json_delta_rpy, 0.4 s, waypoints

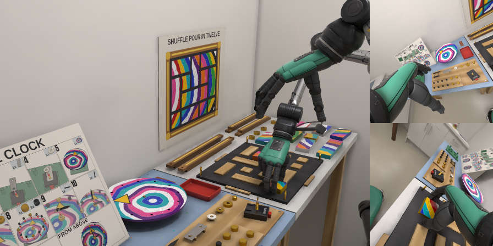R 403 3 24, 0 -1 -100, 30 95 -1, 55, tips 15 11 124, 23 82 125, 6 80 125, -10 43 56, -22 42 51. L 377 309 337, 0 0 -100, -100 0 0, 96, tips 15 12 123, 21 -106 124, 4 -106 125, -13 -107 122, -28 -104 102. Base. Camera 364 1119 574, 26 -91 -32, -96 -28 1

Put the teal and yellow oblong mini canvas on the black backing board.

{"right": {"position": {"x": 4.9, "y": -23.2, "z": 36.8}, "rotation": {"roll": -0.6, "pitch": -0.1, "yaw": 4.4}, "grip": 0.58, "thumb": {"thumb_x": 0.0, "thumb_y": 1.0, "thumb_z": 0.0}, "index": {"index_x": 0.0, "index_y": -0.5, "index_z": 0.0}, "middle": {"middle_x": 0.0, "middle_y": 1.0, "middle_z": 0.0}, "ring": {"ring_x": 1.0, "ring_y": -3.0, "ring_z": 3.0}, "little": {"little_x": 1.0, "little_y": -3.0, "little_z": 3.0}}, "left": {"position": {"x": 0.0, "y": -0.1, "z": 0.0}}}
